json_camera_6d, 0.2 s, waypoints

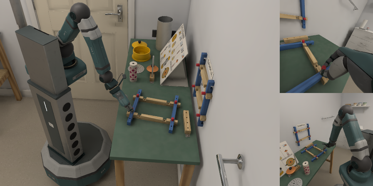R -49 90 1472, 42 57 71, 34 62 -71, 4, tips 15 33 124, 16 60 125, 6 44 67. Base. Camera 1095, 2 -76 -65
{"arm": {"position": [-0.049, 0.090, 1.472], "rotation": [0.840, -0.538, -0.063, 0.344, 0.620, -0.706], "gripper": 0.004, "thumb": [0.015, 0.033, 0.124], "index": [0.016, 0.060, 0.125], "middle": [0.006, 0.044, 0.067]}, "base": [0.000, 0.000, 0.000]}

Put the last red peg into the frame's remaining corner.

{"arm": {"position": [-0.049, 0.096, 1.477], "rotation": [0.840, -0.538, -0.063, 0.344, 0.620, -0.705], "gripper": 0.000, "thumb": [0.015, 0.036, 0.123], "index": [0.016, 0.058, 0.124], "middle": [0.006, 0.044, 0.067]}, "base": [0.000, 0.000, 0.000]}
